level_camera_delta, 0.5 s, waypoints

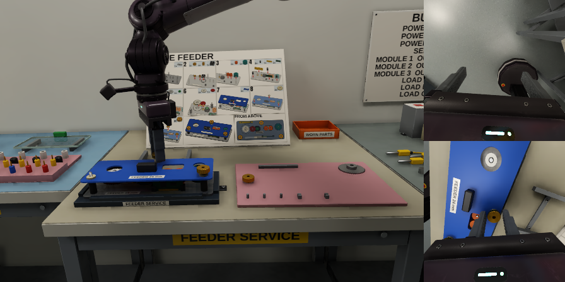R -128 238 653, 0 100 0, -38 0 93, 32. L -429 150 269, 0 100 0, 65 0 76, 110. Base. Camera 307, -1 31 95, 100 4 0

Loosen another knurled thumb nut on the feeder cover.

R500499500500625500500 L500500500500500500500 B500500500
